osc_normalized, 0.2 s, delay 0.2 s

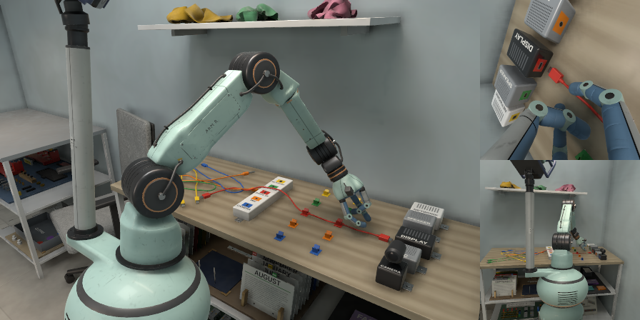R 463 -359 54, 0 -65 -76, 0 76 -65, 34, tips 0 28 103, 20 11 146, -20 11 146. Base. Camera -478 -604 622, 73 57 -37, 60 -80 -3

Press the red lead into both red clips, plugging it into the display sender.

[0.000, -0.118, -0.042, -0.001, 0.000, -0.014, 0.52, 0.000, 0.000, 0.000, 0.000, 0.000, 0.000, 0.000, 0.000, 0.000, 0.000, 0.000, 0.000]
